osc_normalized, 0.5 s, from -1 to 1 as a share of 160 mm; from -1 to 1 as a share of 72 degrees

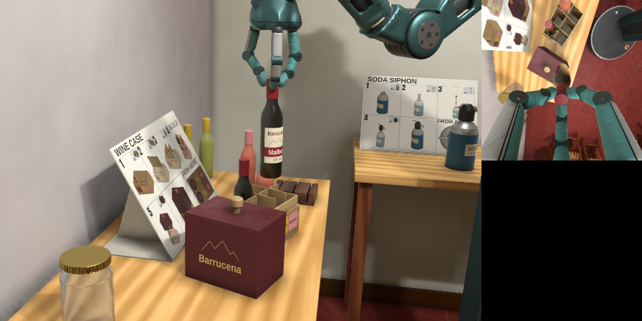R 596 -170 395, 0 0 -100, -46 89 0, 17, tips 0 -17 151, 15 8 151, -14 8 151. Base. Camera 1237 622 537, -56 -78 -28, -81 58 2

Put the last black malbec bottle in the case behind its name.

[-0.002, -0.001, 0.002, 0.000, 0.000, 0.000, 0.97, 0.000, 0.000, 0.000, 0.000, 0.000, 0.000, 0.000, 0.000, 0.000, -0.284, -0.004, 0.018]
